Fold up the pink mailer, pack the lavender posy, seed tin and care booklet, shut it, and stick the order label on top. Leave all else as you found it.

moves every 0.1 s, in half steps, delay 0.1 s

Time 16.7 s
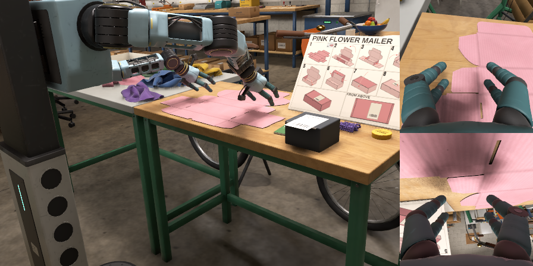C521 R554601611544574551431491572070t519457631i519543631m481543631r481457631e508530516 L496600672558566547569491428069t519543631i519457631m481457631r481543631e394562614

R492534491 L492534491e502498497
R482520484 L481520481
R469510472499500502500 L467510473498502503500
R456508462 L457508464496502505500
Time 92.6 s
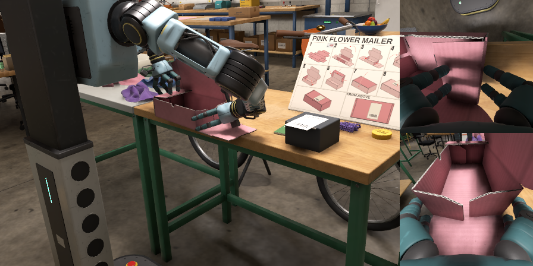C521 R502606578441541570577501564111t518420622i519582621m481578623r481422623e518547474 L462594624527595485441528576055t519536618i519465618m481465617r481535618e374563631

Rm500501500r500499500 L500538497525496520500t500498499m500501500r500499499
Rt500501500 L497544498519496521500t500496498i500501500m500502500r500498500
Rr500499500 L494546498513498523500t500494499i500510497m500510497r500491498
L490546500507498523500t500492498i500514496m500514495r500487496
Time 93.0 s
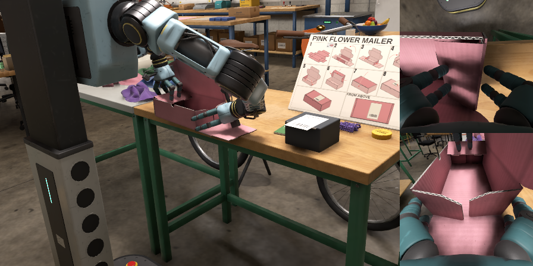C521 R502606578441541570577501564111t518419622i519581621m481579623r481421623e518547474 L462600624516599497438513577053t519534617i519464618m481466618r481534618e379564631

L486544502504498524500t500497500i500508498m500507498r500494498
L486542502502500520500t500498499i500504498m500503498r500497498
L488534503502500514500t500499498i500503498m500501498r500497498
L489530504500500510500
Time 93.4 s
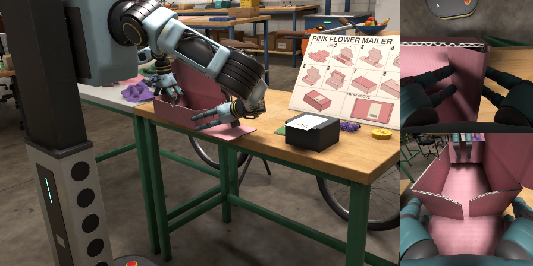C521 R502606578441541570577501564111t518419622i519581621m481579623r481421623e518547474 L460607624504600499436503577038t519528616i519474615m481475614r481527615e383564630

L491524505501500506500t500498498i500502498m500502498r500497498
L492518504r500499498
L495510503t500499498i500501498m500501498r500499498
Ri500499501 Lt500499498i500501498r500499498
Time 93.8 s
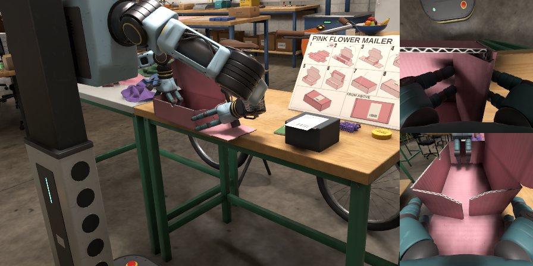C521 R502606578441541570577501564111t518420622i519581621m481579623r481421623e518547474 L459610625500600500436501577034t519526614i519476613m481477612r481524613e383565629

Lt500499498i500501498
Lt500497497i500503497m500502498r500497497
L498498499t500497497i500504496m500504497r500496496
R498498496 L497500498t500496496i500505495m500505496r500495495
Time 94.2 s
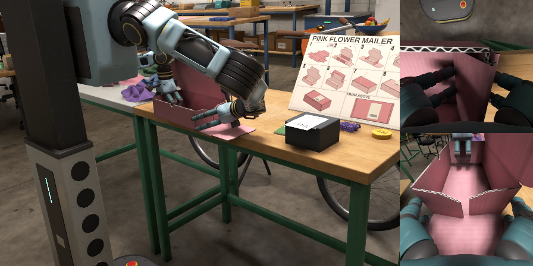C521 R502606578441541570577501564111t518420622i519581622m481579623r481421623e518547474 L459611625500600500436500577031t519524611i519477611m481477610r481523611e382565629

R499498494503500500500 Lt500493496i500508495m500509495r500491494
L496504499
L493506502i500506498r500492497
L492506504t500496499i500505499m500506498r500493498
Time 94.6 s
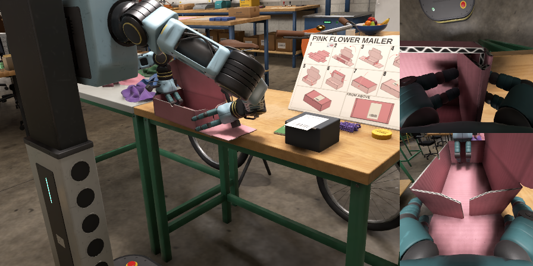C521 R502606577441540570577500564111t518420622i519581622m481579623r481421623e518547473 L458611625501600500436501577019t519518607i519483606m481484606r481518607e382565629

L492504507t500495499i500505499m500506498r500493498
Lt500495498i500506498m500507497r500493497
Li500506498m500507497r500493497
Lt500497499m500506497
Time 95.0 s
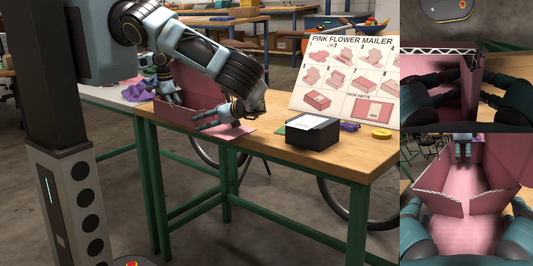C521 R502606577441540570577500564111t518420622i519581622m481579623r481421623e518547473 L458612626500600500436500577012t519515606i519486606m481486607r481514606e381565629

Lt500497499i500506497m500507496r500493497
Lt500496498i500507496m500507495r500493496
Lm500508495r500492496
Li500507495m500508494
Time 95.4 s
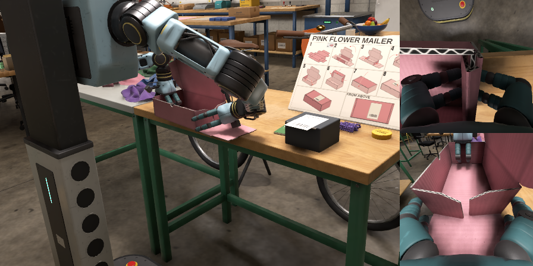C521 R502606577441540570577500564111t518420622i519581622m481579623r481421623e518547473 L458612626500600500436500577010t519514606i519488607m481487607r481513606e381565629

Lt500496498i500507495m500508494r500492495
Li500508495m500509494r500492495
Li500508494m500509493r500491495
Li500508494m500509493r500491495
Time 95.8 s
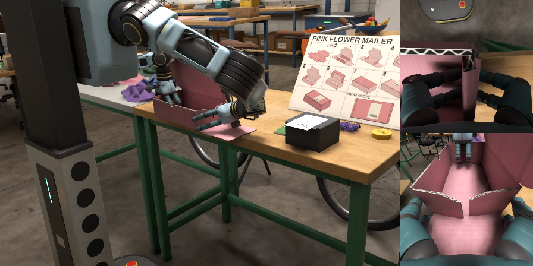C521 R502606577441540570577500564111t518420622i519581622m481579623r481421623e518547473 L458612626500600500436500577008t519513606i519489606m481489606r481512606e381565629

Lt500496497
hold
Lr500492495
L498496499
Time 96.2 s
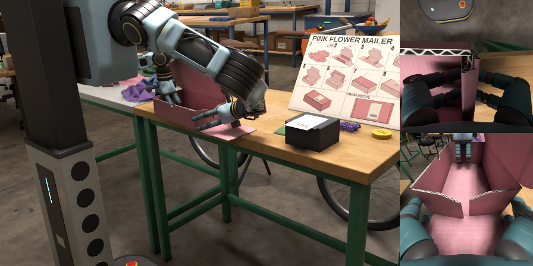C521 R502606577441540570577500564111t518420622i519581622m481579623r481421623e518547473 L458612626500600500436500577007t519512606i519489606m481489606r481512606e381565629

hold
Lt500497498
hold
Lr500492496
hold
Lr500493496
L497504500t500498499i500505496m500507494r500495498
L497512500t500499499i500504496m500506495r500496498
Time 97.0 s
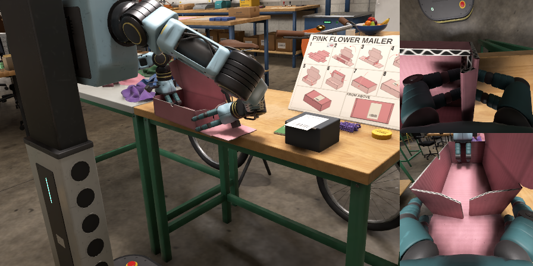C521 R502606577441540570577500564111t518419622i519581622m481579623r481421623e518547473 L458612626500600500436500577007t519512606i519489606m481489606r481512606e381565629

L497516500i500503497m500505496r500497499
L498518499t500499500m500504496
L498520499t500499500i500503498r500498500
L498520499t500500501i500502499m500503497
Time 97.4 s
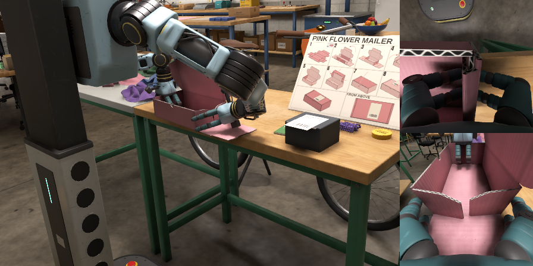C521 R502606577441540570577500564111t518420622i519581622m481579623r481421623e518547473 L458613626501600500436500577007t519513606i519489605m481489605r481512606e381565629

L498520499i500501500
L498518499t500500499i500501500m500501500r500496498
L498510499t500496498i500504499m500504499r500493497
L497502500
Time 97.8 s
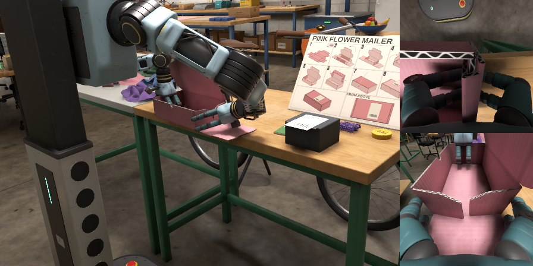C521 R502606577441540570577500564111t518420622i519581622m481579623r481421623e518547474 L458614626501600500436500577007t519513606i519490605m481490604r481512606e381565629

Lt500496499m500504499
hold
L497502498
hold
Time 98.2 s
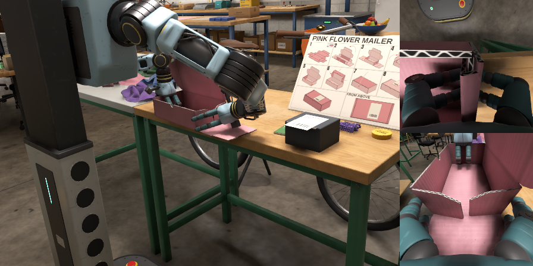C521 R502606577441540570577500564111t518419622i519581622m481579623r481421623e518547473 L457614627501600500436500577005t519512607i519491606m481491606r481512606e381565629

hold
hold
L498500499t500496498i500505497m500505497r500493496
Lt500493495i500509493m500509493r500489492
L498504499m500510493r500488492
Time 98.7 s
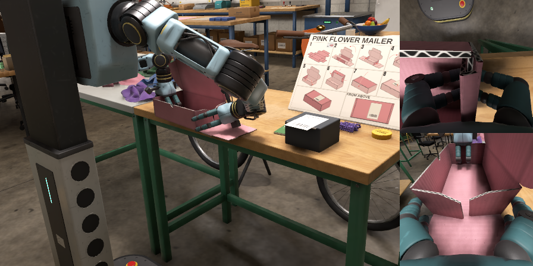C521 R502606577441540570577500564111t518419622i519581622m481579623r481421623e518547473 L457614627501600500436500577004t519512607i519491606m481491606r481511606e381565629

L498510499
L498518499
L498524499
L498524499
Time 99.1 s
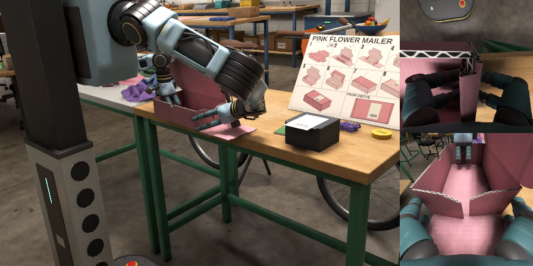C521 R502606577441540570577500564111t518420622i519581622m481579623r481421623e518547473 L458614627501600500436500577003t519511606i519492605m481492605r481511606e381565629

hold
L498512499
R499500502 L497502498
L497500498
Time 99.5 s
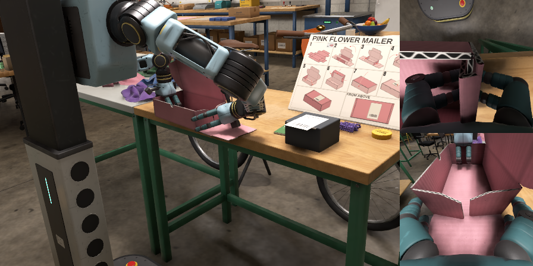C521 R502606577441540570577500564111t518420622i519581622m481579623r481421623e518547474 L458614626501600500436501577003t519511606i519492605m481492605r481511606e381565629

hold
hold
hold
L498504499t500495496i500507495m500508494r500490493
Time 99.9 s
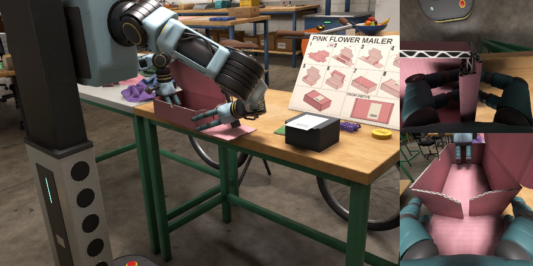C521 R502606577441540570577500564111t518419622i519581622m481579623r481421623e518547473 L458614626501600500436501577004t519511606i519491605m481491605r481511606e381565629

L498512499t500496498i500505497m500505497r500492496
L498520499t500497499i500503498m500504498r500494497
L498524499t500498500i500502499m500503499r500495498
L498526499t500499499i500501499m500502499r500496498
Lt500499500i500501500m500501500r500497499
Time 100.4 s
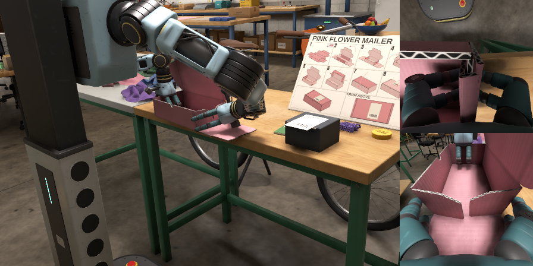C521 R502606577441540570577500564111t518420622i519582621m481579623r481421623e518547474 L458614626501600500436501577005t519512607i519491605m481491606r481511606e381565629

L497526500
Lt500499500i500500501m500501500r500498500
L496526499
Lt500499500m500501500
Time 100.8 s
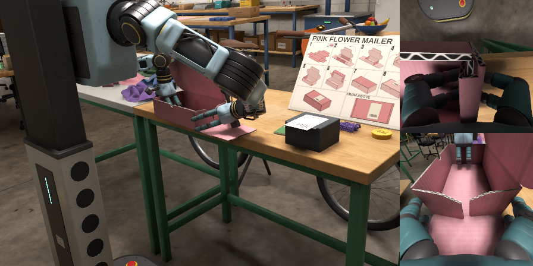C521 R502606577441540570577500564111t518420622i519581622m481579623r481421623e518547474 L458614626501600500436500577006t519512607i519490606m481490606r481512606e381565629

hold
hold
L499502502500500500500
hold
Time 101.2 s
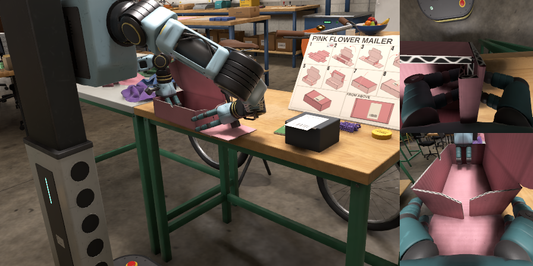C521 R502606577441540570577500564111t518420622i519581622m481579623r481421623e518547474 L458614626501600500436500577006t519512607i519490606m481490606r481512607e381565629

L500502503
Lm500501500
hold
L498500499
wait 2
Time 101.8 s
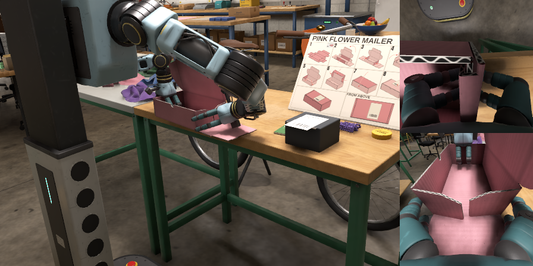C521 R502606577441540570577500564111t518420622i519581622m481579623r481421623e518547473 L458614627501600500436500577006t519512608i519490607m481490607r481512607e381565629

hold
L498500499
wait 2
Lt500499499
Lr500498499
R500498497i500499500 Lt500499500i500500499m500501500r500499500
R505498491t500498499i500502499m500501499r500499499 Lt500501500i500499500m500499500r500501500
R512494479t500496498i500504498m500504498r500496498 L496498499499500502500t500504500i500496500m500496500r500504500
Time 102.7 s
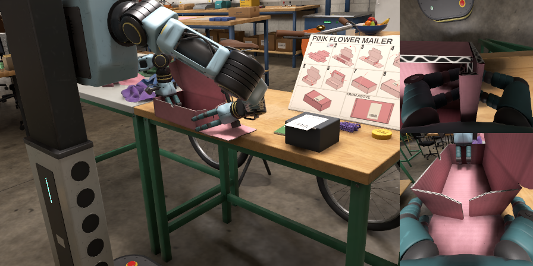C521 R502606577441540570577500564111t518420622i519581621m481579623r481421623e518546473 L458614627501600500436500577007t519513608i519489607m481489607r481512608e381565629

R514492463498500499500t500505504i500501500m500495504r500506504 L496488499500500500500t500506500i500493500m500493500r500506500
R502484446495500496500t500505503i500500499m500495503r500506504 L494448498505500497500t500507501i500493501m500491501r500507501
R485478435493502492500t500509506i500501499m500493505r500508505 L495406493510500490500t500504501i500494501r500505501
R473472430493500487500t500504502i500490505m500488506r500512506 L498376483514502486500i500496502
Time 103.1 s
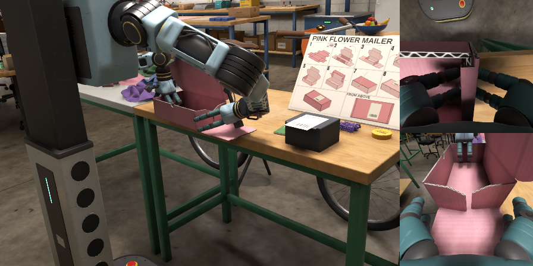C521 R504604569442543570577500564111t518423625i519583620m481576625r481425626e518541468 L458608626502600502436500577021t519520609i519482608m481482608r481519608e381564630

R471468431495496481500t500512505i500477511m500476509r500524509 L500376474515502484500m500499501r500501501e506466531
R474466436497490475500t500502501i500495504m500499500r500499500 L501410476e509470527
R479464440499484469500i500498502m500506497r500494497 Lm500500501
R481462444502482466500i500503499 L499482494501500498500
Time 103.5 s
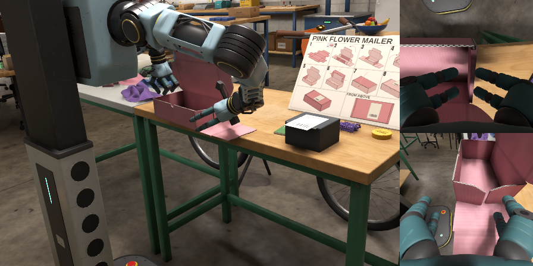C521 R500599559446552567574492566111t518429628i519573627m481567630r481433630e517528460 L458592623510599509437499577023t519520609i519480609m481480609r481520609e381559634

R484464449502482468500
R487474464502486478500 L497498500
hold
R495494493501496496500
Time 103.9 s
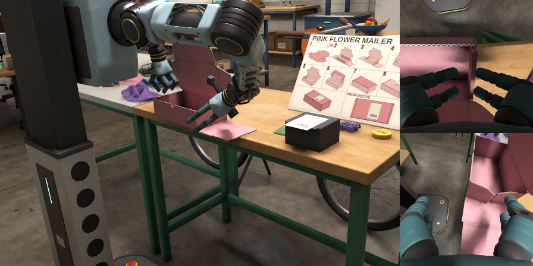C521 R498595552449558563567481572111t518428627i519573627m481573627r481427627e516517457 L458591623510599509437499577023t519520609i519480609m481480609r481520609e382559635

R497498498
hold
hold
hold
Lt500504504i500496504m500496504r500504504
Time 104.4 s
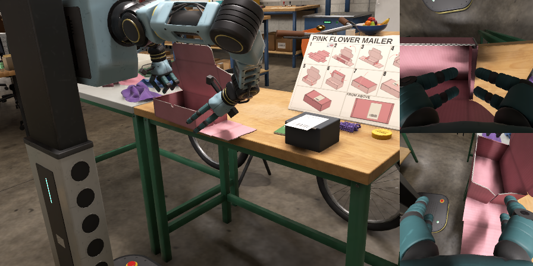C521 R498595552449559563566480572111t518428627i519573627m481573627r481427627e516517457 L458591623510599509437499577023t519520609i519480609m481480609r481520609e382559635

Lt500521515i500477515m500478515r500522515
Lt500542517i500449515m500449515r500551515
Lt500559505i500436503m500436503r500564503
Lt500553492i500447493m500447493r500553493
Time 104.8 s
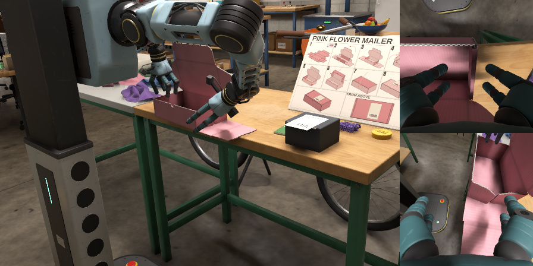C521 R498595552449559563566480572111t518428627i519573627m481573627r481427627e516517457 L458591623510599509437499577103t519559627i519440626m481440626r481560626e382559635

Lt500533488i500469489r500531489
Li500484490m500484490r500516490
Lt500506495
Lt500503497
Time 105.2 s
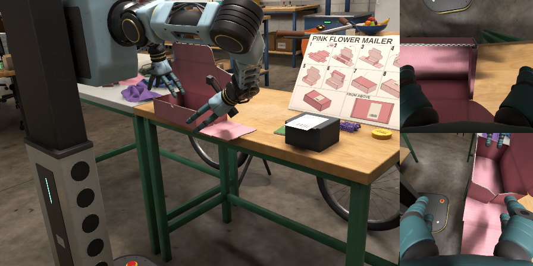C521 R498595552449559563566480572111t518428627i519573627m481573627r481427627e516517457 L458591623510599509437499577112t518593615i519407614m481408615r481591615e382559635

hold
hold
hold
Re495508496 Le500500500
hold
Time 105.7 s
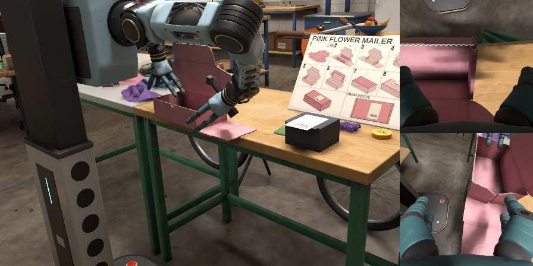C521 R498595552449559563566481572111t518428627i519573627m481573627r481427627e516517457 L458591623510599509437499577112t518593614i519406613m481407614r481592615e382559635

hold
hold
Re498504499
hold
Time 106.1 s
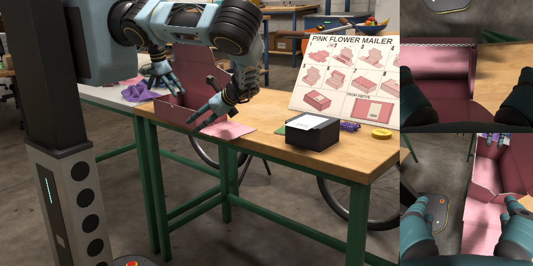C521 R498595552449558563566480572111t518428627i519573627m481573627r481427627e516518456 L458591623510599509437499577112t518593614i519406613m481407614r481592615e382559635

Re500504500
R498498499e499502502
Re499502502
Re499502502
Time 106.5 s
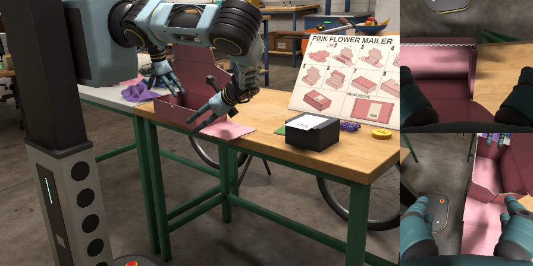C521 R498594552449559563566480572111t518428627i519573627m481573627r481427627e515518456 L458591623510599509437499577112t518593614i519406613m481407614r481592615e382560635

Re499502502
Re499502502
Re499502502
Re499502502
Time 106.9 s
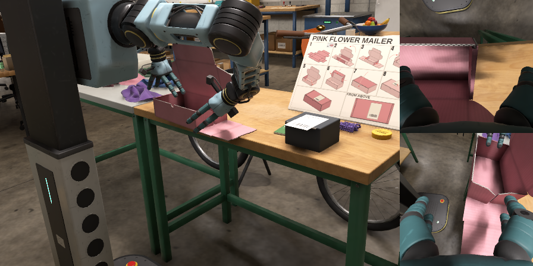C521 R498594552449558563566480572111t518428627i519573627m481573627r481427627e515518456 L458591623510599509437499577112t518593614i519406613m481407614r481592615e382559635

Re499502502
Re499502502
Re499502502
Re499502502
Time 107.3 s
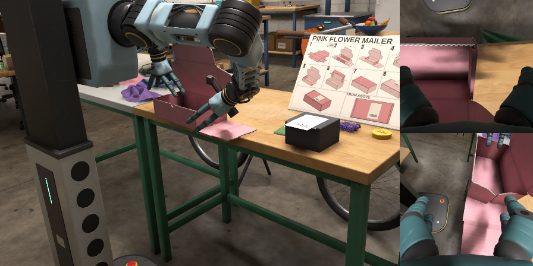C521 R498594552449559563566480572111t518428627i519573627m481573627r481427627e515518456 L458591623510599509437499577112t518593614i519406613m481407614r481592615e382559635

Re499502502
Re499502502
hold
hold
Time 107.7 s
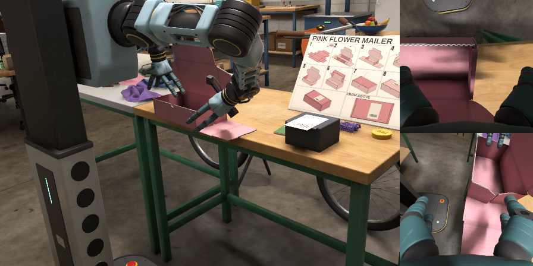C521 R498594552449559563566480572111t518428627i519573627m481573627r481427627e515518456 L458591623510599509437499577112t518593614i519406613m481407614r481592615e382559635

R497498500498498499500
R492498504501494498500
R484494510504488498500
R471490518509480495500
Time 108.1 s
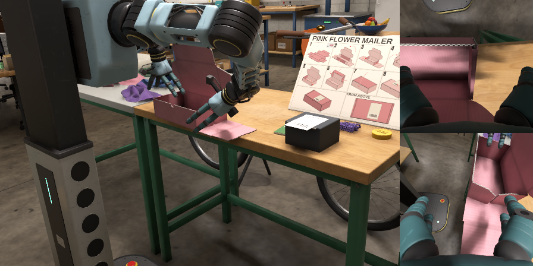C521 R497594552448559562564480574111t518428627i519573627m481573627r481427627e516519456 L458591623510599509437499577112t518593614i519406613m481407614r481592615e382559635

R456482526515470494500
R443476534521460493500
R429470541526452493500e520542536
R421462545533448493500e517556536
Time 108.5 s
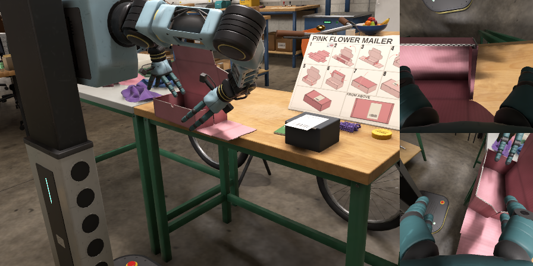C521 R489591557438555556548470582111t518428627i519573627m481573627r481427627e518522460 L458591623510599509437499577112t518593614i519406613m481407614r481592615e382559635

R416454545541446494500e510570536
R417446547548448494500e501582531
R424440544555452492500e489592527
R438436540560458492500e472600519
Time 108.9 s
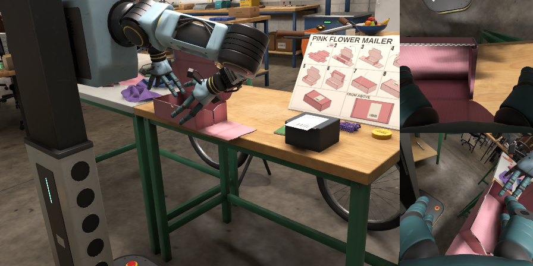C521 R476583564424545548522449583111t518428627i519573627m481573627r481427627e519534466 L458591623510599509437499577112t518593614i519406613m481407614r481592615e382559635

R458436533561468490500e457602506
R483440525560480489500e440602496
R511452511557492486500e421600484
R539466495552504483500e404590470
